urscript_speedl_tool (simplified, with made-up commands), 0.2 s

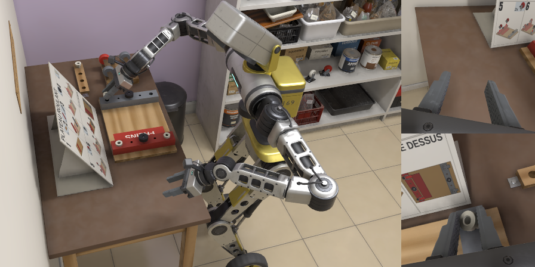R -279 1267 1501, -66 73 -19, -28 0 96, 25. L -4 1201 982, -78 62 12, 15 0 99, 50. Base. Camera 2169, 6 70 72, 100 -8 0

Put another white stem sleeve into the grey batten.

right: speedl(in_tool([0.050, -0.001, -0.054, 0.00, 0.00, 0.00]), a=5)
right: rq_move(255)
left: speedl(in_tool([0.000, 0.000, 0.000, 0.00, 0.00, 0.00]), a=5)
left: rq_move(140)
set_base([0.000, 0.000, 0.00])
